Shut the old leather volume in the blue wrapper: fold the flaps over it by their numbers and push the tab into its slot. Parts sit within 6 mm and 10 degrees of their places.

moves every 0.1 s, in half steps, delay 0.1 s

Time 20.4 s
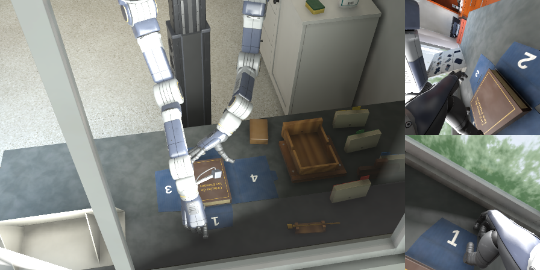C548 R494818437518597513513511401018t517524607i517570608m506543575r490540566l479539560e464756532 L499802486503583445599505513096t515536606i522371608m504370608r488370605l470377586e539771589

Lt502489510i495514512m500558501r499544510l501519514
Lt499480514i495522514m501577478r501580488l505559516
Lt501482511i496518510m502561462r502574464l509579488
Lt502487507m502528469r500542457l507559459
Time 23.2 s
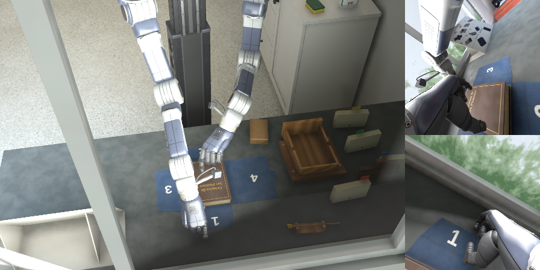C548 R494818437518597513513511401018t517524607i517570608m506543575r490540566l479539560e464756532 L501802490494596473567524570054t515501625i515406626m507457574r490460566l479461559e539772595

L507504507515472516500t500498500i500503498m499500500r500499500l499500500
L505508508514472517500t500502499r500500501l500500501
L504510507514472517500t500504495i499494494m500500502l500500501
L503510505514472517500
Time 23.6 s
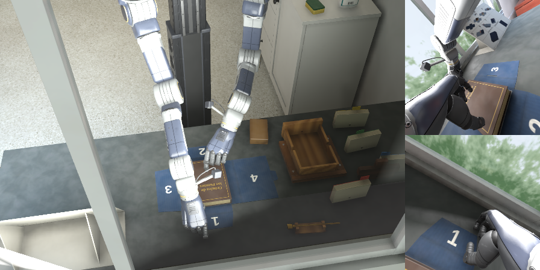C548 R494818437518597513513511401018t517524607i517570608m506543575r490540566l479539560e464756532 L502804492486597481547523585045t516495625i515413624m506457574r490460566l479461560e540772597

L503512505514472517500t500497492i500503493
L502514503515472516500t499497494i500502497
L501514502515472516500t500491500i501509498m500500498r500500498l500500499
L501514502514470517500t500500499i500502496m499500500r499500500l501500500
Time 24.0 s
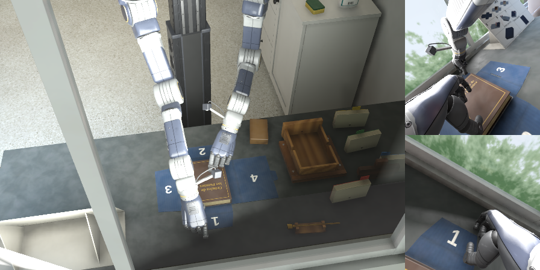C548 R494818437518597513513511401018t517524607i517570608m506543575r490540566l479539560e464756532 L502807493477597488525517595039t515491617i515416617m506457574r490460566l478461560e540772598

L501514502514470517500t500497492i500502493m500500501r500500501
L501514502514472517500t500495497i500502500m500500499r500500499l501500500
L499512503515472516500t499501497i500500497m501500500r501500500
L499510503515472516500t500499497i500500499
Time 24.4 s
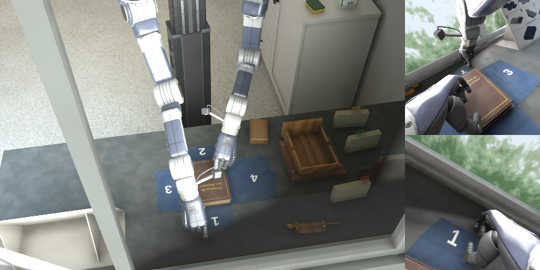C548 R494818437518597513513511401018t517524607i517570608m506543575r490540566l479539560e464756532 L502810493466594492502509600031t515485613i515421614m506457574r490460566l479461559e540772599

L499506503514474517500t500493498i501507497m500500499r500500499l500500499
L501508504508484512500t500500497i500501496m499500501r499500500l500500501
L501512504t500497500i500504499m499500500l499500500
L499514503t501489497i501510497m500500498r500499498l500500498
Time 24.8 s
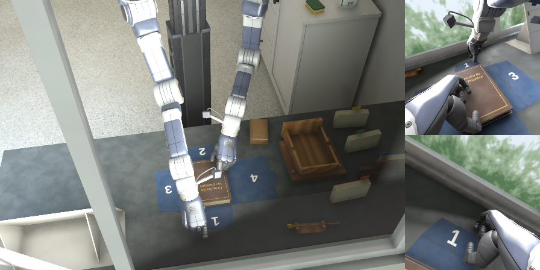C548 R494818437518597513513511401018t517524607i517570608m506543575r490540566l479539560e464756532 L502812493458590494486500599027t515483611i516425609m506457574r490460565l479461559e540772598

L499512503t500501500i500501498m501500500r500500501l501500500
L499512503t499503497i499495498m500500501r500500501l501500501
Lt498507498
L499508503t498507498
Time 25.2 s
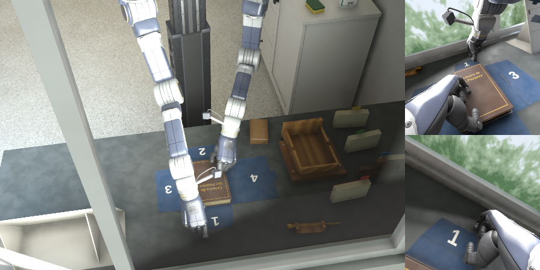C548 R494818437518597513513511401018t517524607i517570608m506543575r490540566l479539560e464756532 L502814493458590494486500599024t517480607i516425607m506457574r490460566l479461559e540772599

Lt498507499i500498500
hold
Lt498506499
hold
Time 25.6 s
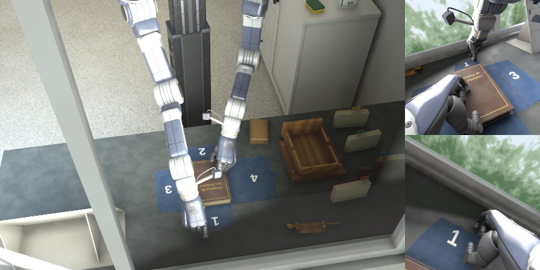C548 R494818437518597513513510401018t517524607i517570608m506543575r490540566l479539560e464756532 L501814493458590494486500599029t516484607i516422607m506457574r490460566l479461559e540772598

hold
R501506502
R501512502
R499514503
R501512504
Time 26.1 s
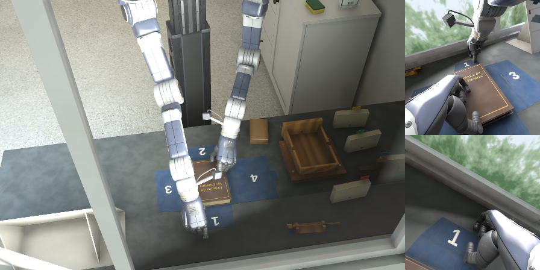C548 R494820437518597513513511401018t517524607i517570608m506543575r490540566l479539560e464756532 L501814493457590494486500599030t516485607i516422607m506457574r490460566l479461559e540772598

R500508507
R499506513
R498504516 Lt498503498
R498504516
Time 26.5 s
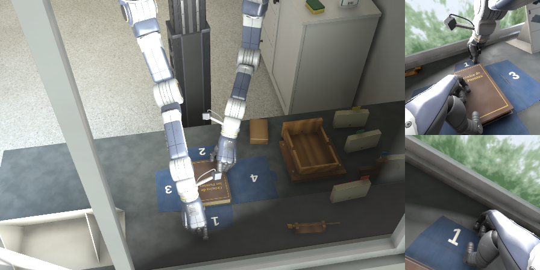C548 R494821438519598512513510401018t517524607i517570607m506543575r490540566l479539560e464757533 L501814493457590494486500599030t516485607i516422607m506457574r490460566l479461559e540772598

R498504516
R498504516e507504510
R499498513
R499492510i500497501 Lt499502498
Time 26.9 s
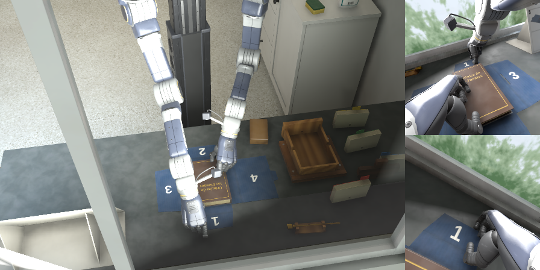C548 R494821440519598512513509401019t517524607i517572608m506543575r490540566l479539560e464758535 L501814493457590494486500599030t516485607i516422607m506457574r490460566l479461559e540772598

R499480510510500501500i500495500
R499470510516500502500i500494499 Lt498502498
R499466510518500502500i501492498
R500468514518500502500i501491497
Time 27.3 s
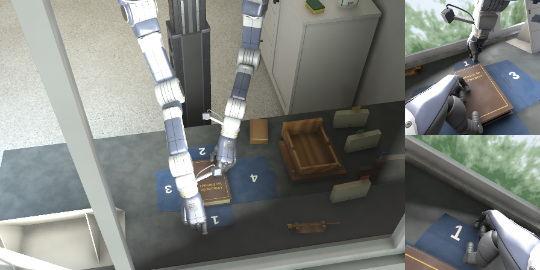C548 R494817441518597517513515402021t517523607i516575610m506543575r490540566l479539560e465757534 L501814493458590494486500599030t516484607i516422607m506457574r490460566l479461559e540772598

R499472520516498502500
R499476524513498501500i501490496
R498480530
R498484530506500501500i501491497
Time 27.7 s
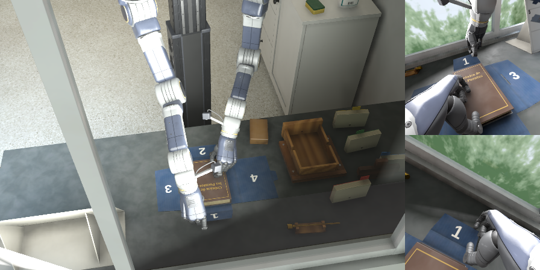C548 R493810443517595527513525404019t517523607i516573608m506543575r490540566l479539560e466755531 L501814493457590494486500599030t516485607i516422607m506457574r490460566l479461559e540772598

R502488511
R504486481500500500500i500502501 Lt499502498
R503506472497500499500i499505502
R502528475493500500500i499505502
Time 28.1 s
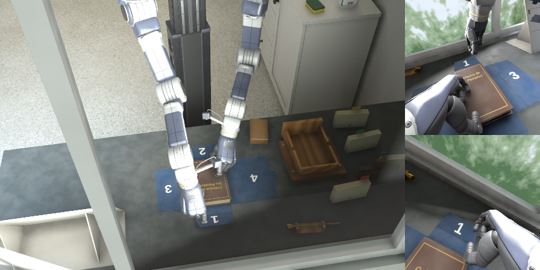C548 R493807445517594529513527405015t517524607i518565606m506543574r490540566l479539560e467754531 L501814493458590494486500599029t516484607i516422607m506457574r490460566l479461559e540772598

R501538480490500499500
R502540484490500499500
R502542489492500498500
R500538493492500498500
